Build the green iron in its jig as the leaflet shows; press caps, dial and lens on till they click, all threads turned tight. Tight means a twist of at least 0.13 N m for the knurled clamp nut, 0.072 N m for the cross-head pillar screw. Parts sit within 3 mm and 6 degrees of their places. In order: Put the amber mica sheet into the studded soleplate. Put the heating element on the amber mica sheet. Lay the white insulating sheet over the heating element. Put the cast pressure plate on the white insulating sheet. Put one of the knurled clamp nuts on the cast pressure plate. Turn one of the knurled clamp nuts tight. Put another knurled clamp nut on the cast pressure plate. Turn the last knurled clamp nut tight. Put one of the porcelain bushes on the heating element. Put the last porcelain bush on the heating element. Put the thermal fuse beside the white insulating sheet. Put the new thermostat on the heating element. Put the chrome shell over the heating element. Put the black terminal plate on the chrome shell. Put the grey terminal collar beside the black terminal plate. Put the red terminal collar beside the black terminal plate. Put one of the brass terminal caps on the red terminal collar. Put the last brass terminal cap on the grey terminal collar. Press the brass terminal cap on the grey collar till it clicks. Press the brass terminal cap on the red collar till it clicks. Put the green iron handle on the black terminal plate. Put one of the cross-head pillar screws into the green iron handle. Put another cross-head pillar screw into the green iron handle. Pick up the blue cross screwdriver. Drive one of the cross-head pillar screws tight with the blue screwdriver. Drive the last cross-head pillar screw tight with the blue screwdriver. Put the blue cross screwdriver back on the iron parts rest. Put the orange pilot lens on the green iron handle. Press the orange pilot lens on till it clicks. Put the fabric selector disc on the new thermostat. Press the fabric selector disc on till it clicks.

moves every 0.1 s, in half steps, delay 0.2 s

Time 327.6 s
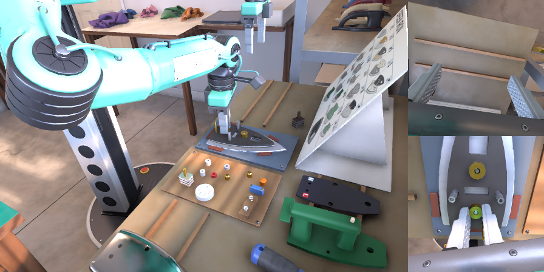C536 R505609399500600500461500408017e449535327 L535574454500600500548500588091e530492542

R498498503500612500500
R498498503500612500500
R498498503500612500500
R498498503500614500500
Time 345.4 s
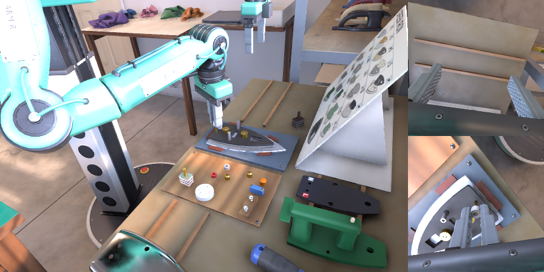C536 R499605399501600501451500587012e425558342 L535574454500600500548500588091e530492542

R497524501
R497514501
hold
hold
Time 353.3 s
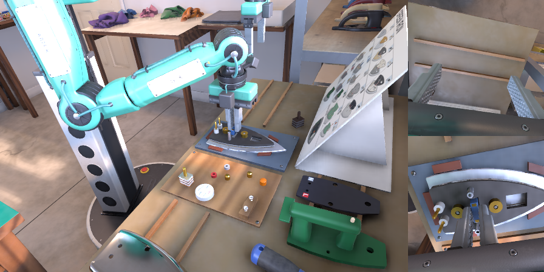C536 R511608395500600500587500450009e421577390 L535574454500600500548500588091e530492542

hold
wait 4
R500502500
hold
hold
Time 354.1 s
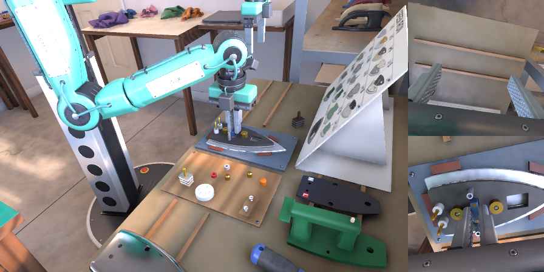C536 R511609395500600501586500449009e420577390 L535574454500600500548500588091e530492542

hold
R498506499
R498510499
hold
R498510499
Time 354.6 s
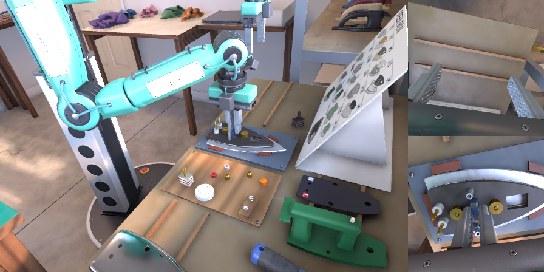C536 R511609394501600501586500449009e420577390 L535574454500600500548500588091e530492542

hold
hold
R499502502
R499498502
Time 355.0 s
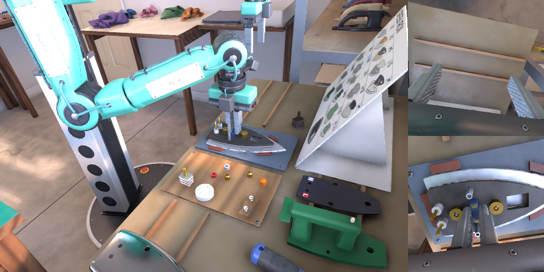C536 R511609394501600501586500449010e420577390 L534574454500600500548500588091e530492542

R499500502
R499502502
R499504502
hold
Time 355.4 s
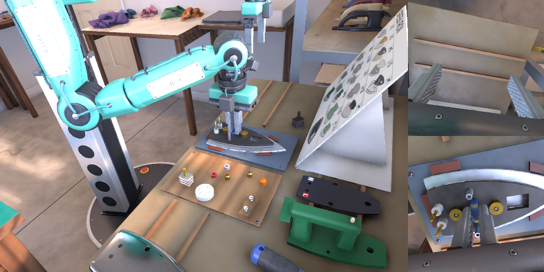C536 R511609394500600501586500449009e420577390 L535574454500600500548500588091e530492542

hold
R499502502
R501500503
R500502504
R500504504
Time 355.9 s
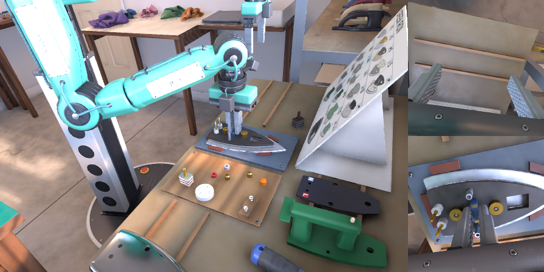C536 R511609394500600501586500449009e420577390 L535574454500600500548500588091e530492542

hold
hold
R499502502
R499500502
R499502502
R499504502
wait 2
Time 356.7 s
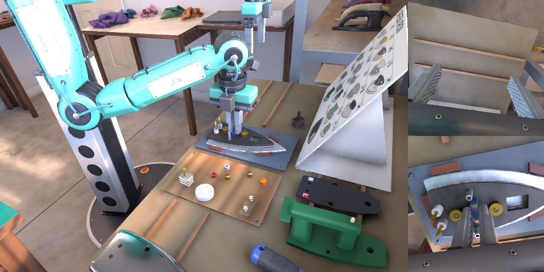C536 R511609395500600500586500449009e420577391 L535574454500600500548500588091e530492542

R498502503
R498500503
R498502503
R497504501
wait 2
R497502501
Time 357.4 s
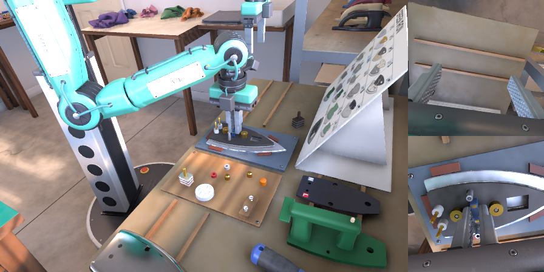C536 R511609395501600501586500449009e420577391 L534574454500600500548500588091e530492542

R496500500
R496502500
R496504500
hold
R498504499
hold
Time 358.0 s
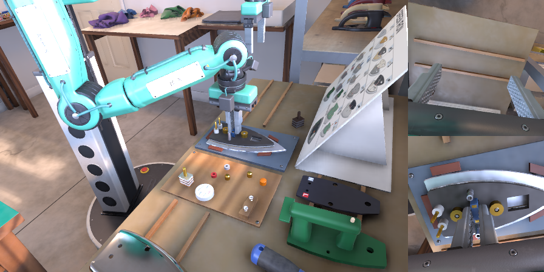C536 R511609395501600501586500449009e420577391 L535574454500600500548500588091e530492542

hold
R497502501
R499500502
R499502502
R499504502
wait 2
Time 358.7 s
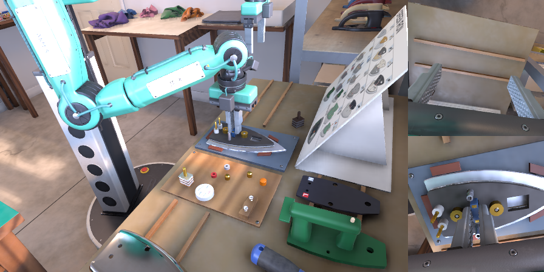C536 R511609395501600501586500449009e420577391 L535574454500600500548500588091e530492542

R497500498491500506500
R496496495484500511500
R496494495486500508500
hold
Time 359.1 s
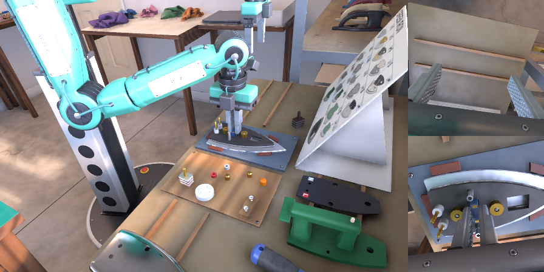C536 R511609395498600497586500449009e421577391 L535574454500600500548500588091e530492542

hold
hold
hold
hold
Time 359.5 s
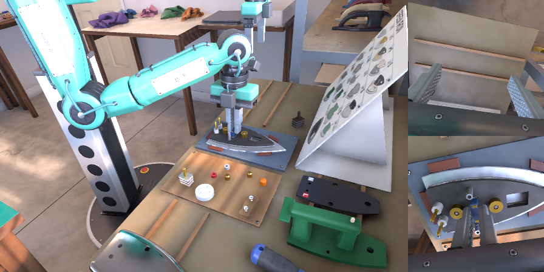C536 R511609394496600492586500449009e422577390 L534574454500600500548500588091e530492542

R499502502
R499506502
hold
hold
hold
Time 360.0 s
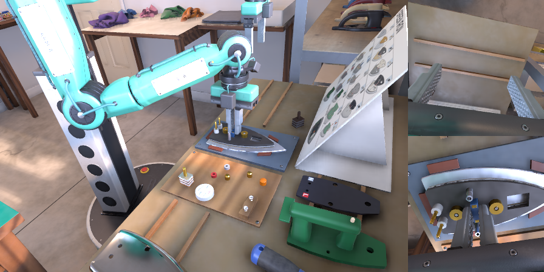C536 R511610394496600492586500449009e422577391 L535574454500600500548500588091e530492542

R497504501
R497508501
hold
R500502500
hold
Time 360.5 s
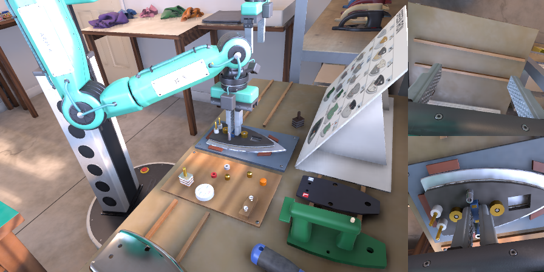C536 R511611394496600492586500449009e422577391 L535574454500600500548500588091e530492542

hold
R500502500500500500503
Re503498492
R498482499
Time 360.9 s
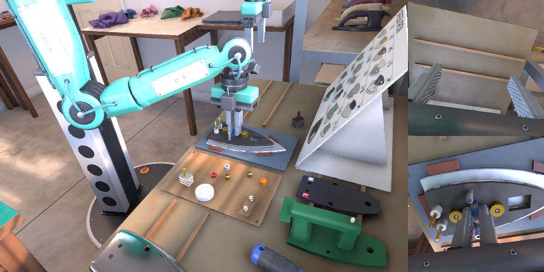C536 R511611394496600492586500449011e422577391 L534574454500600500548500588091e530492542

R497452501
R493436493501490498500
R481442478501474498500e501492442
R464460456503452499500e483478373
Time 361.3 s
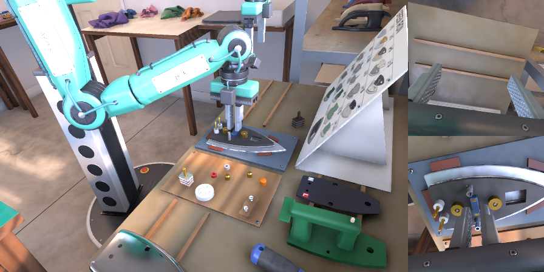C536 R511605394496600492586500450012e423577390 L535574454500600500548500588091e530492542

R448478436504430500500e457466350
R435488423506416502500e437454356
R430490420506408502500
R430488420506406502500
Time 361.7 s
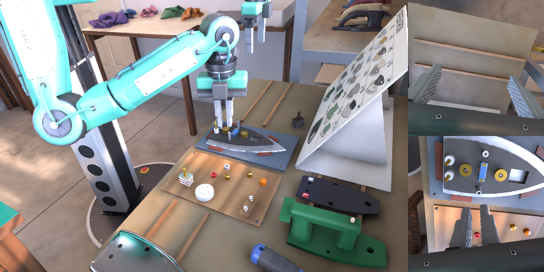C536 R503597384500600493599500488012e419573369 L535574454500600500548500588091e530492543

R428488419505404503500
R432488424505408503500
R439488428504410505500
R451500443504428505500
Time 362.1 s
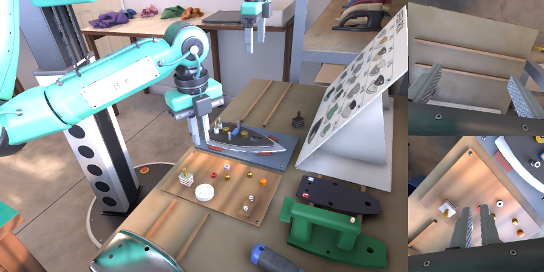C536 R488595367502600498585500553012e402558342 L534574454500600500548500588091e530492542

R471526470502464501500
R486536491500490500500
R494522501
R499504502
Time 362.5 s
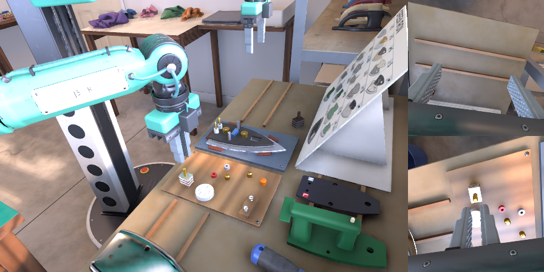C536 R480598357501600500556500583012e392542326 L534574453500600500548500588091e530492542

hold
hold
hold
hold
hold
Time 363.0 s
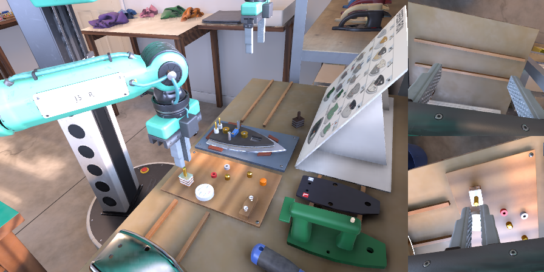C536 R480600357500600500556500583012e391543327 L535574453500600500548500588091e530492542

R500496504
hold
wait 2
R497516501500500500517
R496534502
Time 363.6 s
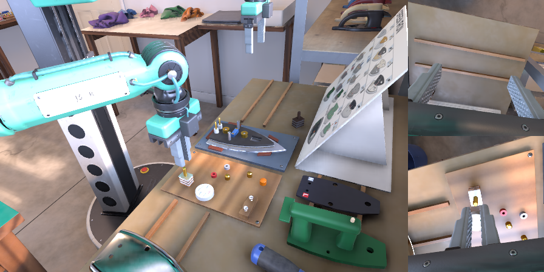C536 R480600357500600500556500583012e392543327 L535574453500600500548500588091e530492542

R496542502
R498538503
R499536502
R499532502
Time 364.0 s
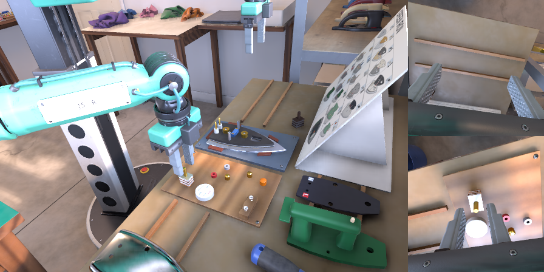C536 R480605357500600500556500583029e391545329 L535574453500600500548500588091e530492542

R499518502
R498504503
hold
hold
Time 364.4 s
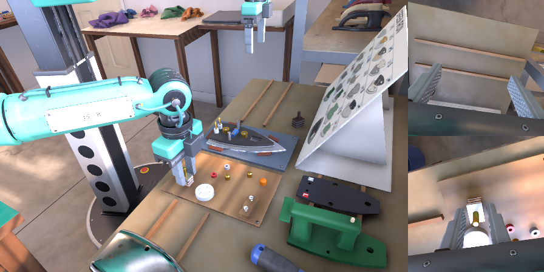C536 R480612357500600500556500583029e391547331 L535574453500600500548500588091e530492542

R497498501500500500486
hold
R499498502
hold
hold
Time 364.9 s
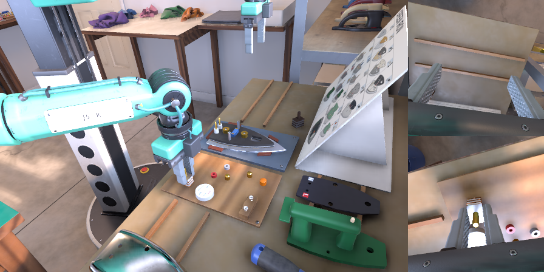C536 R480612357500600500556500583019e391547331 L535574453500600500548500588091e530492542

hold
R499464502
R502430504
R521416516
R542424531500498500500
R569454548
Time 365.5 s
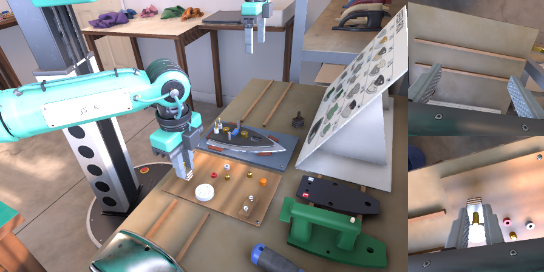C536 R480605358500600500556500583019e391545329 L535574453500600500548500588091e530492542

R586482559500496500500
R594496564500496500500
R593498566500496500500
R593498566501496498500
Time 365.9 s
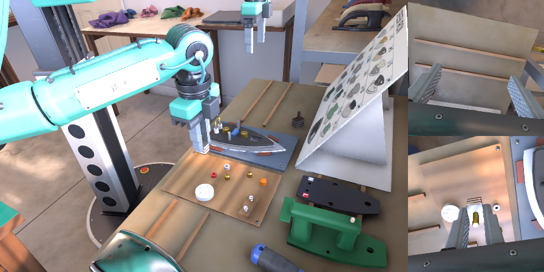C536 R493595366500600500555500584019e407551333 L535574453500600500548500588091e530492542

R592500565501496498500
R586510562499496497500
R575524554498496499500
R545544533
